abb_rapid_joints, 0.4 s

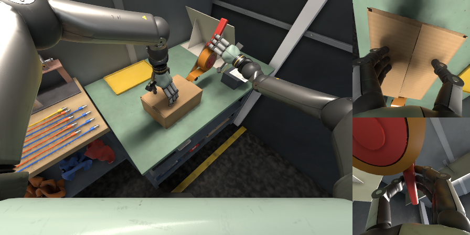R joints 70 42 -95 65 30 16 33, 835 -195 263, 78 61 15, -57 57 59, 16, tips 0 -19 144, 23 13 145, 0 15 146, -23 16 146. L joints 110 9 -123 77 -64 26 34, 602 61 122, -1 -2 -100, 58 81 -2, 92, tips 0 55 145, 23 -54 146, 0 -54 146, -23 -54 147. Torso joints 708. Base. Head 0 55. Camera 126 -3 623, 57 0 -82, 0 -100 0
T_ROB_R: MoveAbsJ [70.4,42.1,-94.6,65.5,29.9,15.8,33.1], vmax, fine, tool0;
T_ROB_R: g_MoveTo 15.7;
T_ROB_R: Set_thumb [0.0,-18.7,144.3];
T_ROB_R: Set_index [23.0,13.4,145.2];
T_ROB_R: Set_middle [0.0,14.7,145.8];
T_ROB_R: Set_ring [-23.0,16.1,146.3];
T_ROB_L: MoveAbsJ [109.5,8.8,-123.0,77.3,-63.7,26.0,33.6], vmax, fine, tool0;
T_ROB_L: g_MoveTo 91.9;
T_ROB_L: Set_thumb [0.0,55.3,145.0];
T_ROB_L: Set_index [23.0,-54.3,146.3];
T_ROB_L: Set_middle [0.0,-54.3,146.3];
T_ROB_L: Set_ring [-23.0,-53.8,146.6];
Set_torso [707.5];
Set_base [0.0,0.0,0.0];
Set_head [0.0,55.1];

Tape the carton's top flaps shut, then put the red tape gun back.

T_ROB_R: MoveAbsJ [74.4,45.0,-96.0,72.7,28.1,12.6,26.8], vmax, fine, tool0;
T_ROB_R: g_MoveTo 0.7;
T_ROB_R: Set_thumb [0.0,13.8,126.3];
T_ROB_R: Set_index [23.0,0.4,140.2];
T_ROB_R: Set_middle [0.0,-1.4,139.6];
T_ROB_R: Set_ring [-23.0,-4.4,137.9];
T_ROB_L: MoveAbsJ [108.7,8.7,-123.5,76.4,-63.2,26.6,32.6], vmax, fine, tool0;
T_ROB_L: g_MoveTo 95.6;
T_ROB_L: Set_thumb [0.0,59.3,145.0];
T_ROB_L: Set_index [23.0,-54.7,147.1];
T_ROB_L: Set_middle [0.0,-54.2,146.3];
T_ROB_L: Set_ring [-23.0,-54.8,146.6];
Set_base [0.1,-0.2,0.0];
